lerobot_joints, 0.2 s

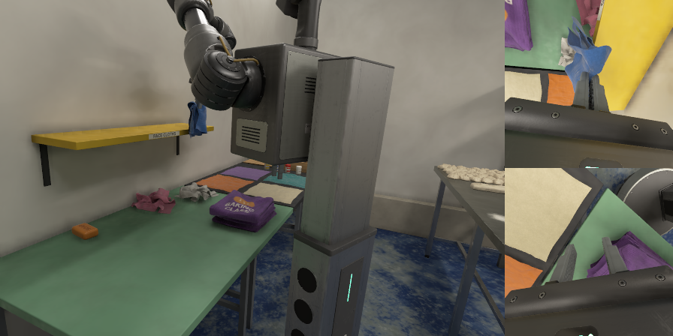R joints 97 41 -120 131 -67 -13 101, 383 -275 142, 0 0 -100, -97 26 0, 42. L joints 132 -7 -120 81 -69 32 110, 568 25 430, 24 13 -96, 86 43 28, 4. Torso joints 776. Base. Camera -507 642 467, 74 -64 -23, -64 -76 6
{"right_j1.pos": 96.8, "right_j2.pos": 40.8, "right_j3.pos": -120.1, "right_j4.pos": 130.9, "right_j5.pos": -66.8, "right_j6.pos": -12.5, "right_j7.pos": 101.3, "right_grip.pos": 38, "left_j1.pos": 132.2, "left_j2.pos": -7.1, "left_j3.pos": -120.2, "left_j4.pos": 81.5, "left_j5.pos": -69.2, "left_j6.pos": 31.9, "left_j7.pos": 110.5, "left_grip.pos": 3, "t1.pos": 776.2, "forward.pos": 0.0, "left.pos": 0.0, "turn_left.pos": 0.0}

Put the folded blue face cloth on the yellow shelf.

{"right_j1.pos": 96.8, "right_j2.pos": 40.8, "right_j3.pos": -120.1, "right_j4.pos": 130.9, "right_j5.pos": -66.8, "right_j6.pos": -12.5, "right_j7.pos": 101.3, "right_grip.pos": 38, "left_j1.pos": 129.7, "left_j2.pos": -7.5, "left_j3.pos": -123.0, "left_j4.pos": 78.4, "left_j5.pos": -68.1, "left_j6.pos": 29.4, "left_j7.pos": 108.0, "left_grip.pos": 0, "t1.pos": 776.2, "forward.pos": 0.1, "left.pos": 0.0, "turn_left.pos": 0.0}
